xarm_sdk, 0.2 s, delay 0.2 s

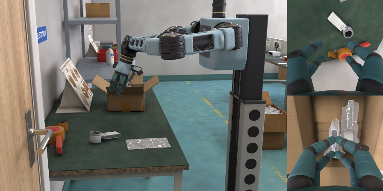R 463 -463 910, 1 18 -98, 100 -7 -1, 0, tips 19 -5 131, 19 7 131, -19 7 132, -19 -8 132. L 539 75 971, 34 5 -94, 22 97 13, 48, tips 18 32 131, 19 -32 131, -19 -33 131, -19 32 131. Base. Camera 540 1588 1328, -8 -97 -25, -100 8 -1
right.set_servo_cartesian([462.8, -462.7, 909.6, -179.6, -10.6, 85.6])
right.set_gripper_position(0)
right.move_thumb(18.9, -5.3, 130.7)
right.move_index(18.6, 7.3, 131.3)
right.move_middle(-18.6, 6.8, 131.7)
right.move_ring(-18.6, -7.6, 131.7)
left.set_servo_cartesian([539.4, 74.7, 971.2, 172.0, 18.5, 164.5])
left.set_gripper_position(366)
left.move_thumb(18.2, 32.1, 131.1)
left.move_index(18.6, -32.3, 131.1)
left.move_middle(-18.6, -32.7, 131.4)
left.move_ring(-18.6, 32.2, 131.3)
base.move(0.0, 0.0, 0.0)

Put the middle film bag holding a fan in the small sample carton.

right.set_servo_cartesian([466.5, -409.5, 864.1, -179.9, -9.9, 85.7])
right.move_thumb(18.6, 7.9, 123.8)
right.move_index(18.6, -13.8, 120.2)
right.move_middle(-18.6, -15.2, 119.7)
right.move_ring(-18.6, 14.9, 119.2)
left.set_servo_cartesian([551.2, 80.9, 904.5, 180.4, 16.2, 196.4])
left.set_gripper_position(364)
left.move_thumb(18.2, 32.5, 131.0)
left.move_index(18.6, -32.6, 131.2)
left.move_ring(-18.6, 32.6, 131.3)
base.move(0.1, -0.1, 0.0)
